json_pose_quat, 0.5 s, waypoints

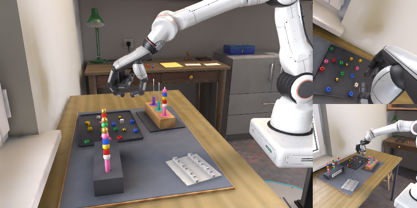R 712 39 125, 3 -1 -100, 100 -7 3, 6, tips 24 46 155, 25 87 156, 9 62 105, -14 57 93, -31 55 84. Base. Camera 623 981 427, -2 -94 -33, -100 2 0
{"arm": {"position": [0.712, 0.039, 0.125], "rotation": [0.012, 0.730, 0.683, 0.006], "gripper": 0.006, "thumb": [0.024, 0.046, 0.155], "index": [0.025, 0.087, 0.156], "middle": [0.009, 0.062, 0.105], "ring": [-0.014, 0.057, 0.093], "little": [-0.031, 0.055, 0.084]}, "base": [0.000, 0.000, 0.000]}

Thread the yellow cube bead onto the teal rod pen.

{"arm": {"position": [0.866, 0.034, 0.040], "rotation": [0.039, 0.867, 0.496, 0.024], "middle": [0.008, 0.062, 0.105], "little": [-0.030, 0.056, 0.084]}}
